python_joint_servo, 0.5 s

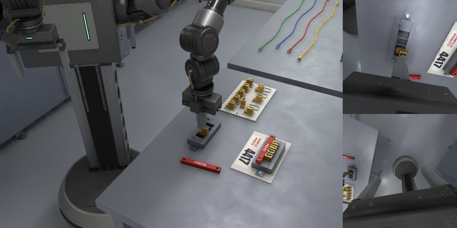R joints 143 -5 -116 90 -58 53 -172, 456 17 318, 0 0 -100, 0 -100 0, 110. L joints -43 130 20 120 -51 11 110, 423 435 71, 0 0 -100, 57 82 0, 0. Torso joints 705. Camera 1259 333 779, -79 1 -62, 5 100 -5
right.servo_j([2.500, -0.080, -2.023, 1.571, -1.012, 0.924, -3.008])
right.gripper.move(0.110)
left.servo_j([-0.752, 2.263, 0.358, 2.092, -0.891, 0.187, 1.929])
left.gripper.move(0.000)
torso.move(0.705)

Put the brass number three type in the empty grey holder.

right.servo_j([2.499, -0.080, -2.024, 1.570, -1.012, 0.925, -3.010])
left.servo_j([-0.712, 2.233, 0.331, 2.100, -0.911, 0.191, 1.907])
left.gripper.move(0.031)
